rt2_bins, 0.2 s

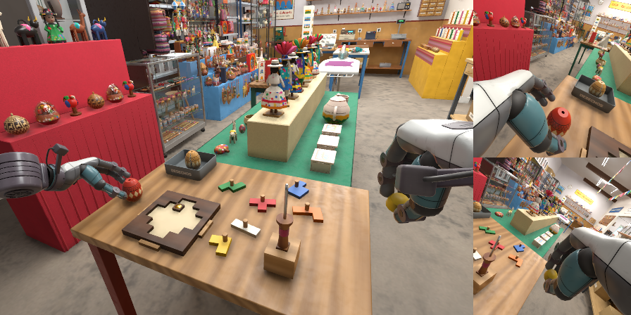R 632 -403 248, 33 9 -94, 90 27 35, 18, tips 21 38 153, 33 76 154, 9 76 154. L 652 277 61, 53 -47 -70, -67 -75 0, 80, tips 22 -8 153, 34 -109 155, 9 -108 155. Base. Camera 275 -347 470, 77 45 -46, 48 -87 -4

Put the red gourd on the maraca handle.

0 128 128 128 128 128 128 248 128 128 128 128 128 128 128 128 128 135 121 118 128 128 128 81 128 128 128 128 128 128 128 128 128 128 128 128
